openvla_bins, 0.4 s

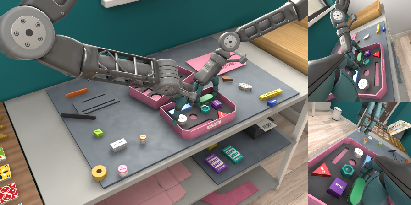R 192 -18 1209, 2 81 58, -85 33 -42, 74, tips 15 2 124, 24 90 126, 6 91 125, -10 42 57. L 89 29 1016, 0 77 64, -47 57 -68, 96, tips 15 9 124, 24 -103 125, 7 -103 125, -10 -40 66. Base. Camera 1560, 0 -77 -64

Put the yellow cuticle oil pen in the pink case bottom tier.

128 124 125 128 128 128 197 128 129 128 128 128 128 128 128 128 128 128 128 128 128 128 128 128 128 255 128 128 128 128 128 128 128 128 128 128 128 128 128 128 128
